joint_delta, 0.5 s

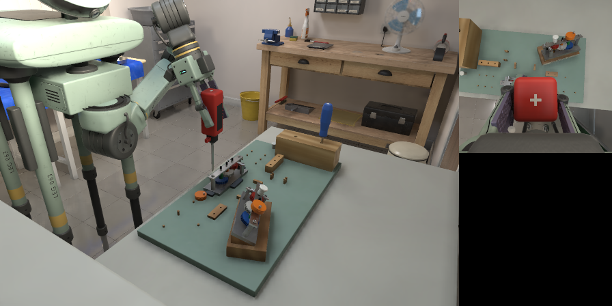R joints -97 111 34 128 -124 -99 -54, 513 85 1090, 42 4 -91, 9 -100 0, 41. Torso joints 574. Base. Camera 941 -519 1384, -47 75 -47, 84 54 1

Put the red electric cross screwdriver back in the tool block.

R499490507474514484532487
